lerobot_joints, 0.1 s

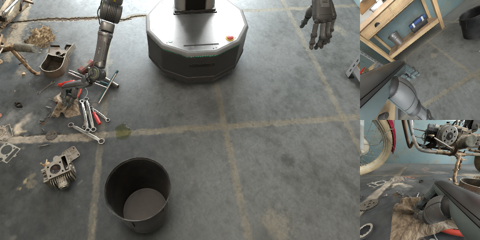R joints -3 26 47 -52 -45 161, 366 -748 22, 49 -38 -79, -34 -91 23, 0, tips 18 46 149, 29 60 150, 9 62 151, -12 48 79, -25 47 71. L joints 3 59 142 45 -90 44, 448 408 472, 0 0 -100, -100 0 0, 114, tips 18 13 147, 25 -124 148, 5 -125 149, -15 -125 145, -33 -123 122. Torso joints 257. Camera 1344 -204 1208, -57 5 -82, 8 100 0
{"right_j1.pos": -2.9, "right_j2.pos": 25.5, "right_j3.pos": 47.2, "right_j4.pos": -52.1, "right_j5.pos": -45.1, "right_j6.pos": 160.6, "right_grip.pos": 0, "right_thumb_x.pos": 17.8, "right_thumb_y.pos": 45.5, "right_thumb_z.pos": 149.5, "right_index_x.pos": 29.2, "right_index_y.pos": 60.4, "right_index_z.pos": 149.8, "right_middle_x.pos": 8.5, "right_middle_y.pos": 62.0, "right_middle_z.pos": 150.9, "right_ring_x.pos": -11.8, "right_ring_y.pos": 47.7, "right_ring_z.pos": 79.0, "right_little_x.pos": -25.0, "right_little_y.pos": 46.5, "right_little_z.pos": 71.1, "left_j1.pos": 2.6, "left_j2.pos": 59.3, "left_j3.pos": 142.5, "left_j4.pos": 44.8, "left_j5.pos": -89.6, "left_j6.pos": 43.6, "left_grip.pos": 100, "left_thumb_x.pos": 17.9, "left_thumb_y.pos": 12.6, "left_thumb_z.pos": 147.0, "left_index_x.pos": 25.1, "left_index_y.pos": -124.1, "left_index_z.pos": 148.4, "left_middle_x.pos": 4.8, "left_middle_y.pos": -124.5, "left_middle_z.pos": 149.1, "left_ring_x.pos": -14.9, "left_ring_y.pos": -125.3, "left_ring_z.pos": 144.6, "left_little_x.pos": -33.4, "left_little_y.pos": -123.0, "left_little_z.pos": 122.4, "t1.pos": 257.1}

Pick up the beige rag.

{"right_j1.pos": -7.1, "right_j2.pos": 27.3, "right_j3.pos": 57.5, "right_j4.pos": -45.2, "right_j5.pos": -46.6, "right_j6.pos": 152.8, "right_grip.pos": 0, "right_thumb_x.pos": 21.3, "right_thumb_y.pos": 81.1, "right_thumb_z.pos": 133.9, "right_index_x.pos": 23.6, "right_index_y.pos": 43.5, "right_index_z.pos": 142.8, "right_middle_x.pos": 5.5, "right_middle_y.pos": 44.3, "right_middle_z.pos": 140.8, "right_ring_x.pos": -11.8, "right_ring_y.pos": 47.7, "right_ring_z.pos": 75.1, "right_little_x.pos": -25.0, "right_little_y.pos": 46.5, "right_little_z.pos": 68.6, "left_j1.pos": 2.6, "left_j2.pos": 59.4, "left_j3.pos": 142.5, "left_j4.pos": 44.8, "left_j5.pos": -89.5, "left_j6.pos": 43.7, "left_grip.pos": 100, "left_thumb_x.pos": 17.9, "left_thumb_y.pos": 12.6, "left_thumb_z.pos": 147.0, "left_index_x.pos": 25.1, "left_index_y.pos": -124.1, "left_index_z.pos": 148.4, "left_middle_x.pos": 4.8, "left_middle_y.pos": -124.5, "left_middle_z.pos": 149.1, "left_ring_x.pos": -14.9, "left_ring_y.pos": -125.3, "left_ring_z.pos": 144.6, "left_little_x.pos": -33.4, "left_little_y.pos": -123.0, "left_little_z.pos": 122.4, "t1.pos": 257.0}
